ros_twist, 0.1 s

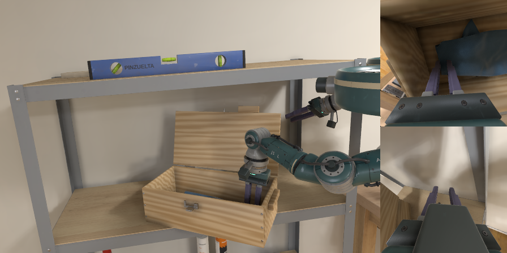R 505 -251 235, 91 -6 -40, -29 -79 -54, 29. L 474 200 45, 10 2 -100, 99 12 10, 16. Camera 121 933 510, 59 -77 -23, -80 -60 -7

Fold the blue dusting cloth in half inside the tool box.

right_twist: {linear: {x: 0.000, y: 0.000, z: 0.000}, angular: {x: 0.00, y: 0.00, z: 0.00}}
right_gripper: {position: 0.029}
left_twist: {linear: {x: 0.072, y: 0.069, z: 0.100}, angular: {x: 0.02, y: -0.28, z: 0.09}}
left_gripper: {position: 0.016}
